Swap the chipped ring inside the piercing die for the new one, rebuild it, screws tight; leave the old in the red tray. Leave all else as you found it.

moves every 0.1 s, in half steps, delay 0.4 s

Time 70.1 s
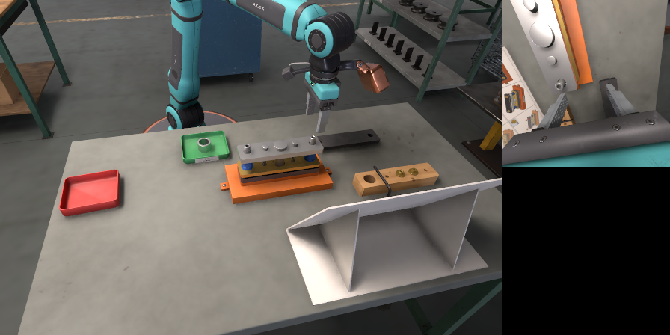C544 R546625429501600501479500598072

R451554468
R475568486
R490568496
R496546499
R497526500
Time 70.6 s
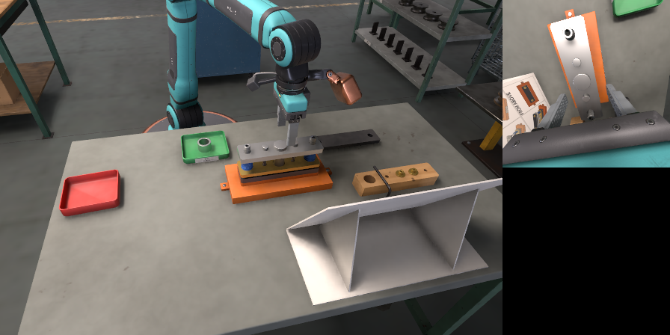C544 R526625414501600501479500598072

hold
hold
hold
hold
R497498503500500500460
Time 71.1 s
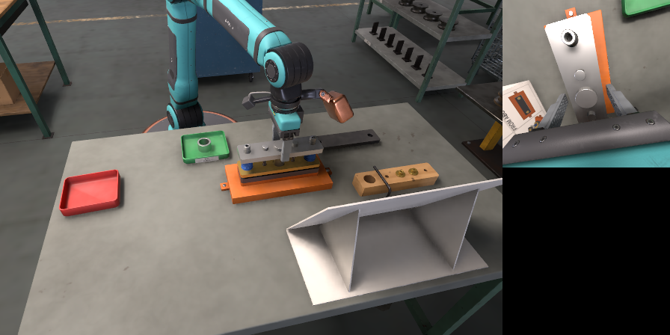C544 R524636413500600500479500598072

R497496503500500500460
R497496503500500500460
R499496502500500500490
R499496502500500500490
R499496502500500500490
hold
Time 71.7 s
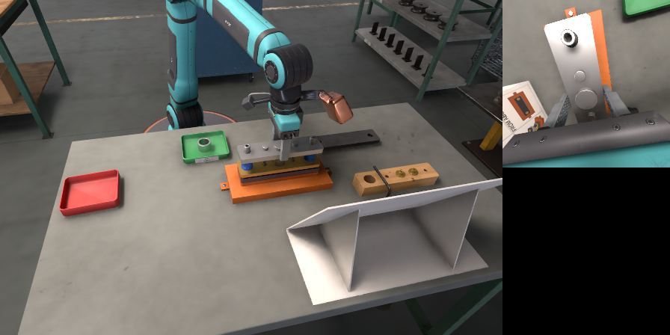C544 R524636413500600500479500598057

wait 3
R499484502
R499468502
R499438502
R497406503
R497380503
R498368509
R496394526
R492432552
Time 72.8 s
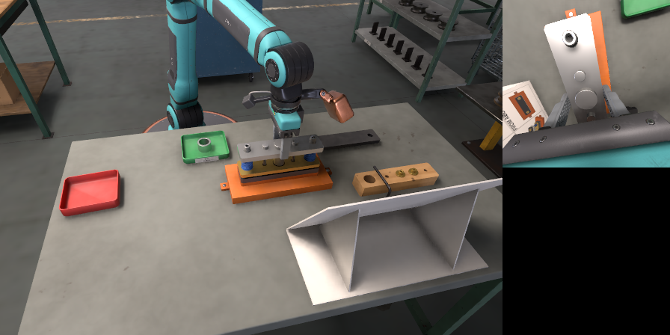C544 R524633413500600501479499598058

R487482582
R482520606
R480544623
R479556633
R478560638
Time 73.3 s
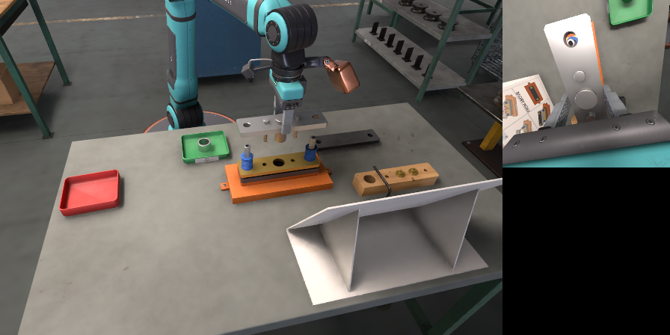C544 R524617417500600500479500598058

R477562639500500500500
R476562641
R477562639
R478562632
R481562619
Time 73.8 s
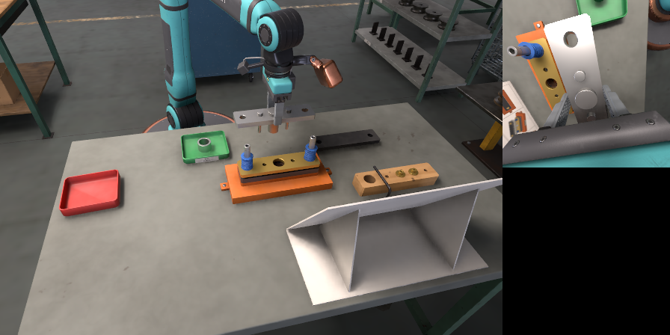C544 R521628440500600500479500598058

R483562589
R490562557
R493554529
R497548513
R498548506
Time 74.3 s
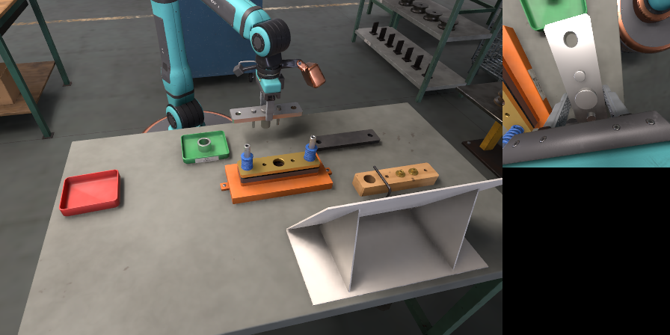C544 R517642464500600500479500598058

R497552503
R497552503
R497542503
R497524503
R497510503
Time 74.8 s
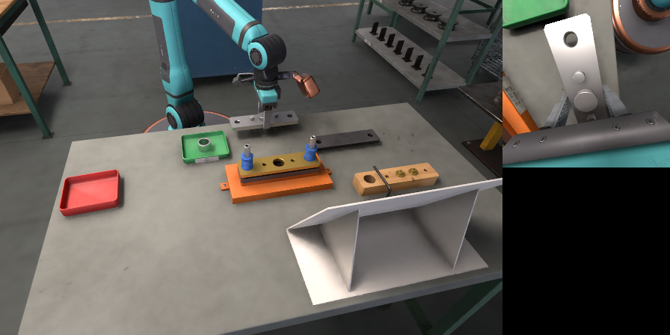C544 R516654469500600500479500598058

hold
R499494502
hold
hold
R499498502500500500514
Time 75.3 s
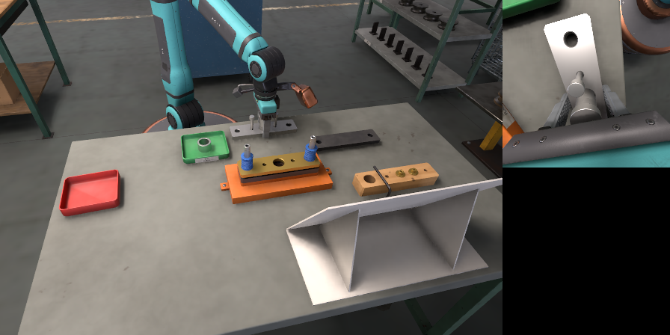C544 R516663470500600500479500598058

hold
hold
hold
R499486502
R497462503
R499428502
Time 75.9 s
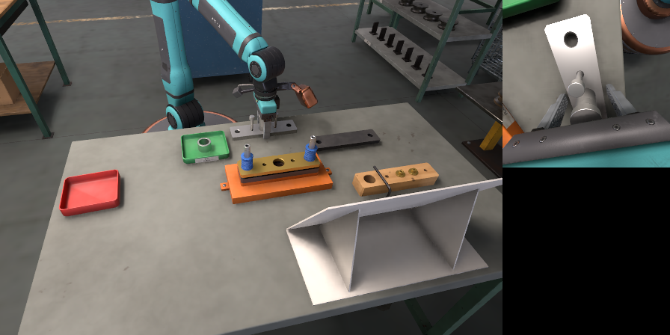C544 R516662470500600500479500598072

R500394500500500497500
R502376486
R506370460500500494500
R509386428501500493500
R514410398
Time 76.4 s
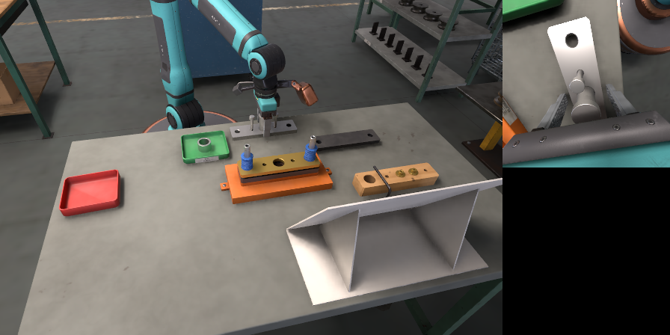C544 R516659470500600500479500598072

R517434374502500494500
R520450361502500494500
R520458355
R520462355500500494500
R520470355500500494500
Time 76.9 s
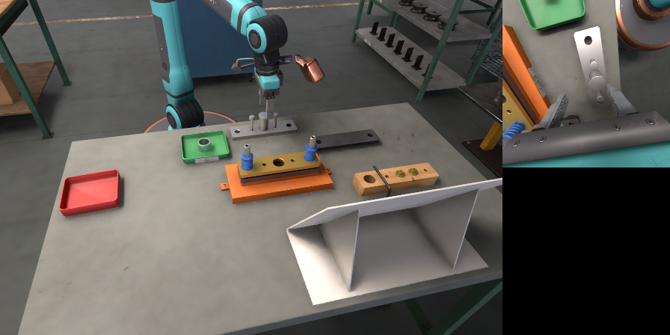C544 R517637461504600500479500598072

R520480353500500494500
R518498364500500494500
R513518387
R507540422
R504558456500500497500
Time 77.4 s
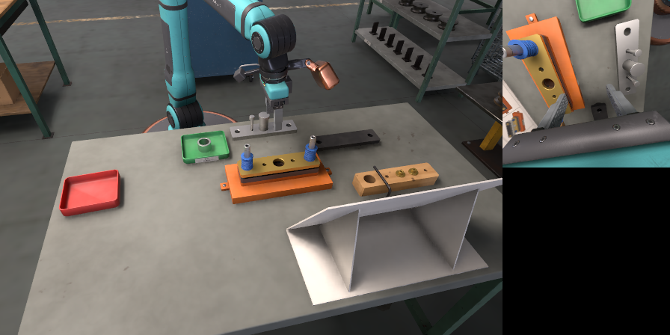C544 R522629435507600502479499598072

R501570480
R500578494
R498576499
R497570503
R499554502
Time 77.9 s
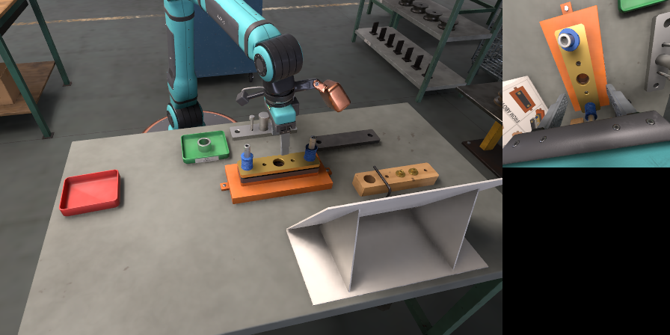C544 R524633414510599503479500598072

R497534503
hold
hold
hold
hold
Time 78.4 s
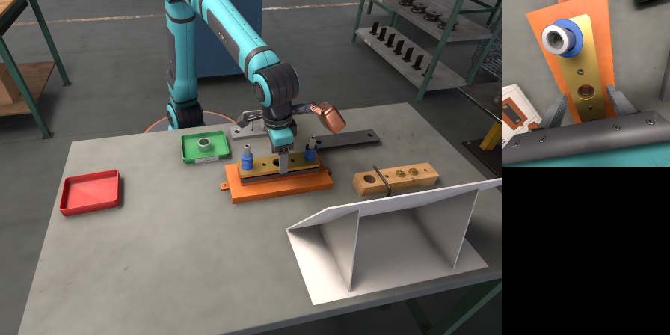C544 R524647413510599503479500598072

R499496502500500500460
R499496502500500500460
R499496502500500500460
R499498502498500499490
R499498502500500500490
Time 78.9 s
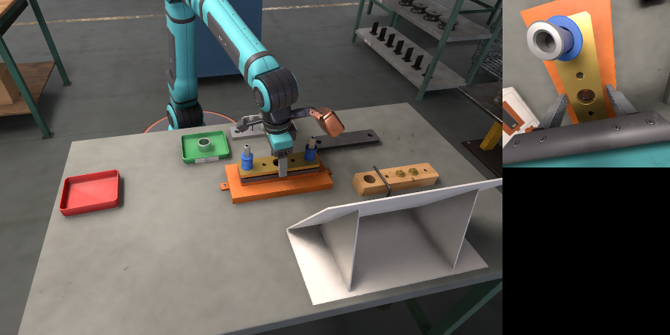C544 R524649413510599503479500598071

R499498502500500500490
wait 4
R499486502
R499470502
R499442502
R499412502
R497388503
R497370503
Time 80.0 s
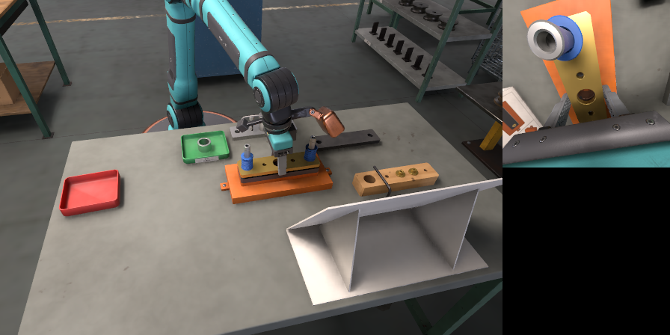C544 R524649413510599503479500598058

R499368502
R499372504
R498398514
R496430529
R494480550
